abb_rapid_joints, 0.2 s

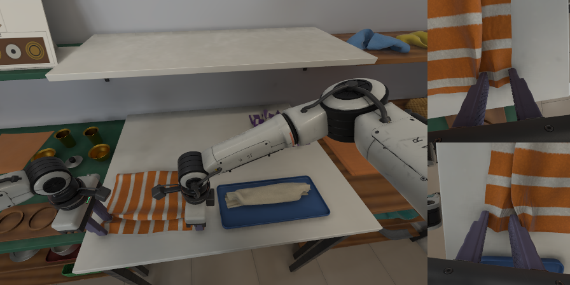R joints 86 11 -115 98 -98 65 8, 380 -10 804, 0 0 -100, 99 -14 0, 32. L joints 66 57 -89 106 72 -75 -44, 415 275 804, 0 0 -100, -100 9 0, 32. Torso joints 395. Base. Head -10 45. Camera 149 -14 1366, 70 -12 -71, -17 -99 0
T_ROB_R: MoveAbsJ [86.4,10.7,-115.2,97.7,-97.7,64.8,7.6], vmax, fine, tool0;
T_ROB_R: g_MoveTo 31.7;
T_ROB_L: MoveAbsJ [65.7,56.9,-88.7,106.0,71.6,-75.4,-43.7], vmax, fine, tool0;
T_ROB_L: g_MoveTo 32.2;
Set_torso [394.8];
Set_base [0.0,0.0,0.0];
Set_head [-9.9,45.0];

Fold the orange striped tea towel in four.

T_ROB_R: MoveAbsJ [86.1,10.5,-115.5,97.4,-98.0,64.5,7.3], vmax, fine, tool0;
T_ROB_R: g_MoveTo 31.4;
T_ROB_L: MoveAbsJ [65.4,56.5,-88.9,105.4,71.7,-75.2,-43.9], vmax, fine, tool0;
T_ROB_L: g_MoveTo 32.0;
Set_head [-9.8,45.0];
